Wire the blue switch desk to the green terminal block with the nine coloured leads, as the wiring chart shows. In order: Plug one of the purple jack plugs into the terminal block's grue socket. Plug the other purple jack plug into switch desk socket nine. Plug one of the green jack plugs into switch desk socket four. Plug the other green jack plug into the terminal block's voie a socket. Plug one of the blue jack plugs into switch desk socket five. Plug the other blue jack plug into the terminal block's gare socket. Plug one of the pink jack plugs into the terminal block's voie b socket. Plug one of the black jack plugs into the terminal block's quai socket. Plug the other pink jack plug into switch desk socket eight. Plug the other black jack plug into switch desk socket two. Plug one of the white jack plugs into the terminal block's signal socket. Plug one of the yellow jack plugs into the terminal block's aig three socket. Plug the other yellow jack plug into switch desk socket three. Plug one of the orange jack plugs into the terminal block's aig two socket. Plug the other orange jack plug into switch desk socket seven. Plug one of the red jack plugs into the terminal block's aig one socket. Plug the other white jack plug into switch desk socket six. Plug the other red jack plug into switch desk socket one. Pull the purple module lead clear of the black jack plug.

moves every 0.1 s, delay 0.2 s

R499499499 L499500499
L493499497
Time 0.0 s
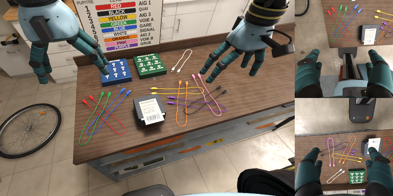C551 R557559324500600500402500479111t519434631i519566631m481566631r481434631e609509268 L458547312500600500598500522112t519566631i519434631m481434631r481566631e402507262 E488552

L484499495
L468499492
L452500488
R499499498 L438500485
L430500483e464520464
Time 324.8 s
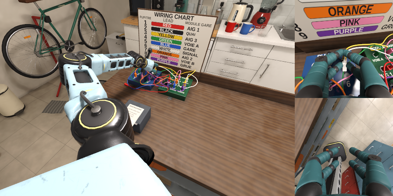C543 R608581199500600500518500402024t519480631i519520631m481520631r481480631e577539130 L509610439548560564580500440000t519503630i519494632m481491631r481513631e443554342 E566544

L482499509
L486499507
hold
L501499498
L510498493
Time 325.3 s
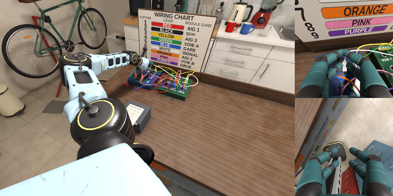C543 R608581199500600500518500402024t519480631i519520631m481520631r481480631e577539130 L503609443548560564580500440000t519503630i519494632m481491631r481513631e443555342 E566544

L517498487
L522498484
L523498483
L521498483
L515498487
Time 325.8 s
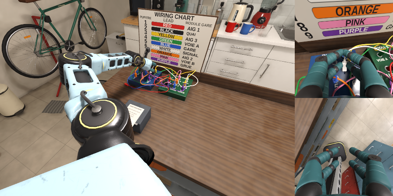C543 R608581199500600500518500402024t519480631i519520631m481520631r481480631e577539130 L508610440548560564580500440000t519503630i519494632m481491631r481513631e443554342 E566544

L509499491
hold
hold
hold
hold
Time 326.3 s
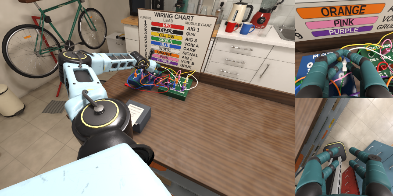C543 R608581199500600500518500402024t519480631i519520631m481520631r481480631e577539130 L513609436548560564580500441000t519503630i519494632m481491631r481513631e443553343 E566544

L499496501
L498494504
L499492504
L501491502
L507492498
L513495494t500478487i500534476m500532479r500467480
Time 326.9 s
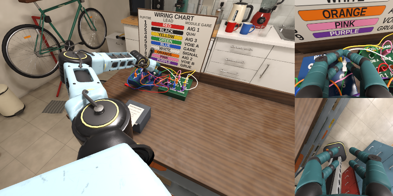C543 R608581199500600500519500402024t519480631i519520631m481520631r481480631e577539130 L513608437548560564580500441000t519503630i519494632m481491631r481513631e443553343 E566544

L514500492t500484491i500526484m500524486r500475487
L511504493t500490495i500518491m500515492r500484493
L505507496t500482490i500528482m500526485r500473485
L501507498t500476484i500537472m500535475r500464476
hold
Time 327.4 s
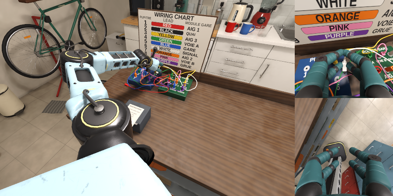C543 R608581199500600500518500402024t519480631i519520631m481520631r481480631e577539130 L517607436548560564580500441000t519503631i519493632m481491631r481513631e444553344 E566544

L497502499t500475484i500538472
L492500501
L487499502e495503496
L485498502t500476485
L485498501
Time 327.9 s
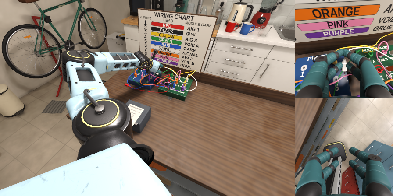C543 R607581199500600500518500402024t519480631i519520631m481520631r481480631e577539130 L517610436548560564580500441000t519502630i519493632m481491631r481512631e445553344 E566544

L488499500
L492499500t500479487i500535476m500532479r500467480
L495499499t500485491i500526484m500524486r500475487
Lt500491495i500517491m500516493r500484493
Lt500497499i500508497m500506498r500494498
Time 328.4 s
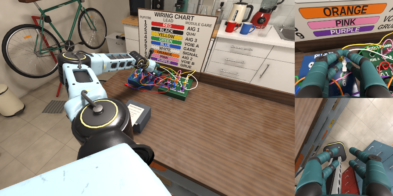C543 R608581199500600500518500402024t519480631i519520631m481520631r481480631e577539130 L512609437548560564580500441000t519502630i519493632m481491631r481512631e442553342 E566544

L499499499t500489494i500520489m500518491r500482492
Lt500479488i500532479m500530481r500469482
Lt500475484i500538472m500536475r500463476
Lm500535475r500464476
hold
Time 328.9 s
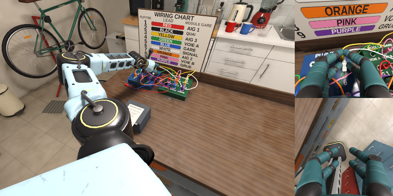C543 R608581199500600500519500402024t519480631i519520631m481520631r481480631e577539130 L511609437548560564580500441000t519503630i519493632m481490631r481513631e442553342 E566544

L500492499t500476485i500538472
L501480499
L503465493499500501500
L506450484499501501500
L511446470495503504500
L517451455490506509500t500479486i500535475m500532478r500467479e492498494
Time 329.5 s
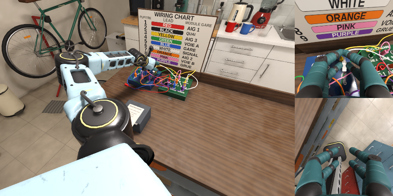C543 R608581199500600500518500402024t519480631i519520631m481520631r481480631e577539130 L512604436547560564580500441000t519502630i519493632m481491631r481512631e441553341 E566544

L521464444484509514500t500485491i500527483m500524486r500475487e500497501
L524480437480511517500t500492495i500517490m500516492r500484492e509498507
L523496434477513520500t500498499i500507497m500506498r500494498
L521510434476514523500t500499499i500506497m500505498r500495498
L515523436477514525500t500499499i500505497r500494498
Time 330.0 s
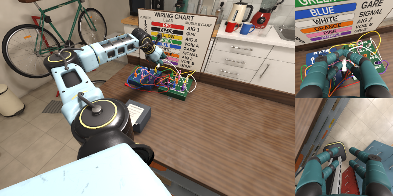C543 R608581199500600500518500402024t519480631i519520631m481520631r481480631e577539130 L519587419543575550575501434000t519503630i519493632m481490631r481512631e439551340 E566544

L509536440478514525500
L500546446480513524500
L492553454482512523500
L485555462485510519500
L482553470489507515500t500489494i500518490m500519490r500481491
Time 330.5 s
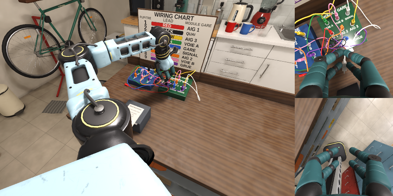C543 R607581199500600500518500402024t519480631i519520631m481520631r481480631e577539130 L524598392520597516561501421000t519505630i519492631m481489632r481513631e447550345 E566544

L482547478493504509500t500480488i500531480m500531481r500469482
L484540484t500476485i500536473m500536475r500464476
L487532490499501502500i500536474
L490525493
L494516496t500481488i500533477m500531479r500468479
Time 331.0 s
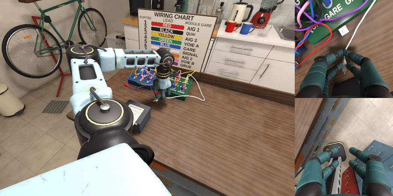C543 R607581199500600500518500402024t519480631i519520631m481520631r481480631e577539130 L517620380501600501553500415000t519503629i519493631m481491631r481512631e449550346 E566544

Lt500495496i500516490m500516490r500482490
Lt500512501i500495499m500497499r500501499
L499499499t500518502i500486500m500490500r500508500
L499498499t500518502i500487501m500489501r500509501
Lt500515502m500491501r500508501
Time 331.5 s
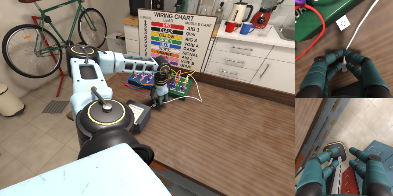C543 R607581199500600500518500402024t519480631i519520631m481520631r481480631e577539130 L515627379500600501552500415000t519505629i519493630m481489630r481513630e448550346 E566544

Lt500510501m500496500r500503500
L500499499t500506501m500499500
Lm500501500r500499500
Lt500502501
Lt500500501
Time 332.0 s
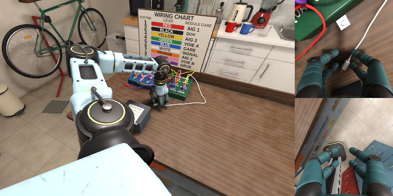C543 R608581199500600500518500402024t519480631i519520631m481520631r481480631e577540130 L515626378500600501552500415028t519524631i519480631m481479631r481521631e448550346 E566544

Lt500499501
L499497499t500498500
L498488500t500498500
L497475502t500497500e495501498
L492459509499498501500t500497499e494501498
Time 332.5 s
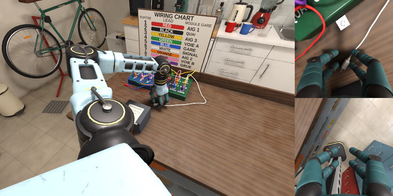C543 R608581199500600500518500402024t519480631i519520631m481520631r481480631e577539130 L515626378500600500552500415028t519524632i519480631m481480631r481520631e448550346 E566544

L485448518498497502500e496501498
L475447532497493504500e502500501
L467453543496491506500
L462464553495489508500
L460475558495488508500t500496500i500504500m500504500r500496500
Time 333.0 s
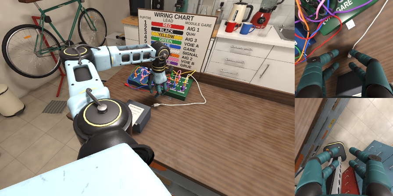C543 R607581199500600500518500402024t519480631i519520631m481520631r481480631e577539130 L512612383499600499554500416024t519521631i519480631m481480631r481520631e446550345 E566544

L463487556495490507500t500494498i500509497m500510497r500490497
L468496549497492505500t500497500i500503500m500503500r500497500
L477505536498495504500t500494498i500511496m500511496r500489496
L485510523t500500501i500498501m500498501r500502501
L491510512501499502500t500496499i500507498m500507498r500493498
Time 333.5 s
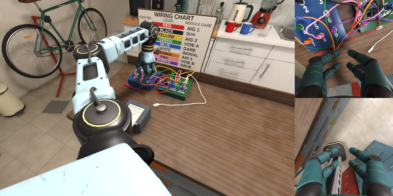C543 R607581199500600500518500402024t519480631i519520631m481520631r481480631e577540130 L495600407491599490567498426014t519516630i519486630m481486630r481514630e456550349 E566544

L496507504t500503501i500495502m500495502r500505502
Lt500502501
L499501499
hold
hold
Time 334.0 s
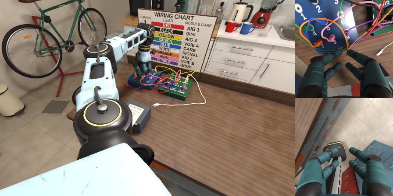C543 R607581199500600500518500402024t519480631i519520631m481520631r481480631e577540130 L492603413489599489569499427011t519514630i519488630m481488630r481512630e462551351 E566544

hold
L507500495500492500500
L513502491500484500500
L519504488500479500500
L519507488500477500500
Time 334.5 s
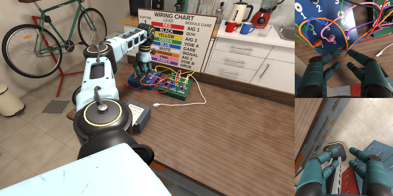C543 R607581199500600500518500402024t519480631i519520631m481520631r481480631e577539130 L492604413489599489570500429016t519516631i519484631m481484631r481516631e462551351 E566544

L516511490500477500500
L510516493500477500500
L503519497500481499500
L496520501500486499500
L491518503
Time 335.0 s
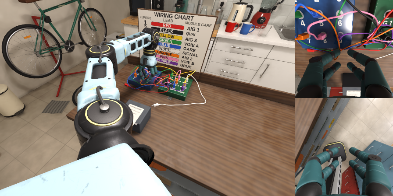C543 R607581199500600500518500402024t519480631i519520631m481520631r481480631e577539130 L499609409493599486591501458016t519516631i519484631m481484631r481516631e462551351 E566544

L489515503
L491512503501499500500
L495509501t500495500i500504500m500505500r500495500
L498506500
L499503499t500495500i500504500m500505500
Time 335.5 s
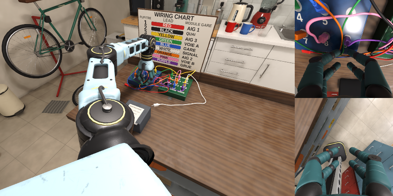C543 R607581199500600500518500402024t519480631i519520631m481520631r481480631e577539130 L496616410495599485594500466015t519516631i519484631m481484631r481516631e462552351 E566544

Lt500495500i500504500m500505500r500495500
Li500504500m500505500r500495500
Lt500495500i500504500m500505500
Lt500495500i500504500m500505500r500495500
Lt500501500i500505500m500505500r500495500
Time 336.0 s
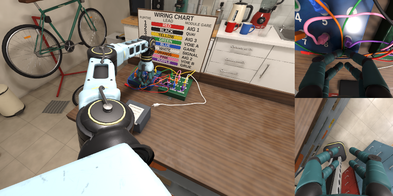C543 R607582199500600500518500402024t519480631i519520631m481520631r481480631e577540130 L496617410495599486594500466003t519509631i519489631m481491631r481509631e462553352 E566544

L498502500t500501500i500505500m500506500r500495500
Li500505500m500506499r500493499
Li500505500
L499500499i500506499
L500498499t500493497i500509496m500513494r500487494
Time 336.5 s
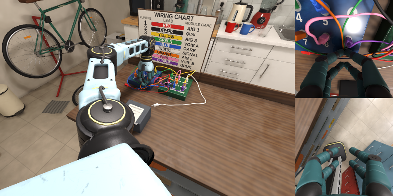C543 R607581199500600500518500402024t519480631i519520631m481520631r481480631e577540130 L496617411495599486594500466000t519509632i519494632m481494633r481507633e462553352 E566544

L500491499499501500500t500492497i500509495m500514494
L500483500499502500500
L500474501500505500500t500492497i500510495m500515493r500486493
L501469502500509500500t500492496i500512494m500516492r500485492
L503469503500512500500t500491496i500513493m500517491r500483491
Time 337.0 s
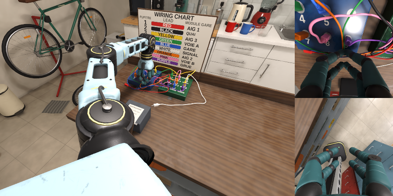C543 R607581199500600500519500402024t519480631i519520631m481520631r481480631e577539130 L496613410495599485594500465000t519508631i519495631m481495633r481506633e462552351 E566544

L506473502500514500500i500514493m500519491r500482491
L509481499500515500500t500490496i500516492m500520490r500481490
L512490495500516501500t500489495i500517491m500521489r500480489
L513497492500516500500i500518490m500522487r500479488
L513502491500515500500t500488494i500519489m500523487r500478487
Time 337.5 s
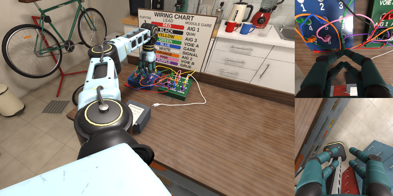C543 R607581199500600500518500402024t519480631i519520631m481520631r481480631e577539130 L498603412493599487587500450000t519507631i519495631m481495633r481505633e465551352 E566544

L509503493500512500500i500518490m500522487r500479488
L505502496m500522488
L502501498500504500500
hold
hold
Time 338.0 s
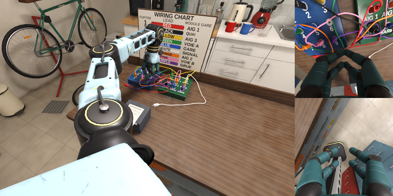C543 R607581199500600500518500402024t519480631i519520631m481520631r481480631e577539130 L503603409490599488575500434000t519507631i519496631m481495633r481505632e465551352 E566544

hold
L500506497500499500500
L501513495500497500500
L499520494500496500500
L497524494500495499500
L495524496500494500500
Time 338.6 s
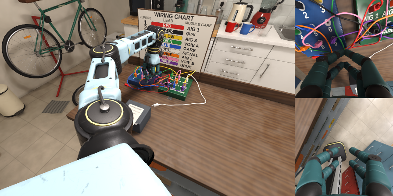C543 R607581199500600500518500402024t519480631i519520631m481520631r481480631e577539130 L503606409490599488575500434000t519507631i519496631m481495633r481505632e465552352 E566544

L494520497500495500500t500488494i500519489m500523487r500477487
L495514498501496500500t500494496i500511493m500515491r500486491
L497508499t500505499i500497498m500498496r500502496
L498503499t500512500i500486500m500487498r500513498
Lt500513501i500485501m500486499r500513500
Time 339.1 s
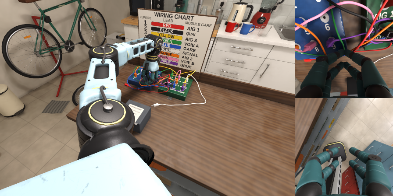C543 R607581199500600500518500402024t519480631i519520631m481520631r481480631e577539130 L502615408490599487580500440000t519507631i519496631m481495633r481506632e464553352 E566544

Lt500511501
Lt500507501
L500497499
L500495499
L499488498i500502500m500501500r500498500
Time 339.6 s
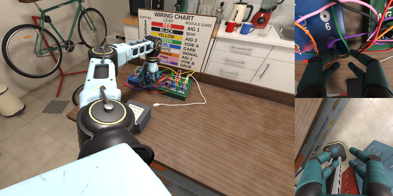C543 R607581199500600500518500402024t519480631i519520631m481520631r481480631e577539130 L501616408491599488580500440024t519521631i519481631m481481631r481518631e463553352 E566544

L499480498t500496499i500507498m500506499r500493498
L498470497501501499500t500492498i500512496m500511497r500488496
L497465495503502497500t500497500i500498500m500498500r500503500
L496467494504503497500m500495501
L497474494504503497500t500502501
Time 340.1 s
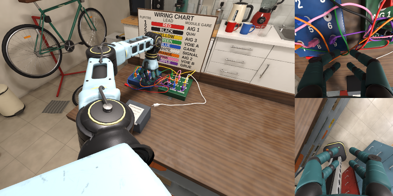C543 R607581199500600500518500402024t519480631i519520631m481520631r481480631e577539130 L501610407491599488580500440017t519519630i519486630m481486630r481513630e462552351 E566544

L498483496
L499490498
L499495499500500499500
L499498499
hold
